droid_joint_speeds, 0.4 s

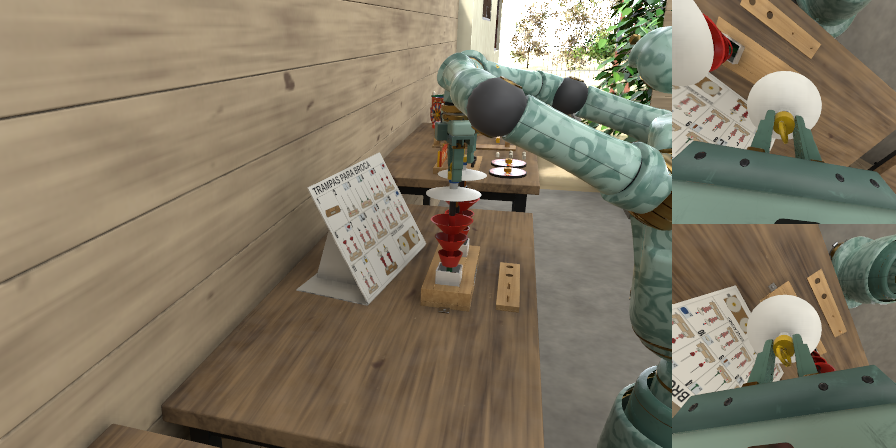R joints 122 1 -86 57 -124 129 100, 576 7 1047, 0 0 -100, -100 -3 0, 25. L joints 137 36 -104 96 -101 114 -120, 515 175 1048, 0 0 -100, -64 77 0, 26. Torso joints 212. Base. Camera -12 1258 1344, 59 -74 -33, -79 -62 -2

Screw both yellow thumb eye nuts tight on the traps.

[0.00, 0.01, 0.01, 0.02, 0.00, 0.00, 0.02, 0.58, 0.00, 0.02, 0.01, 0.02, -0.01, -0.02, 0.02, 0.58, 0.000, 0.000, 0.000, 0.000]
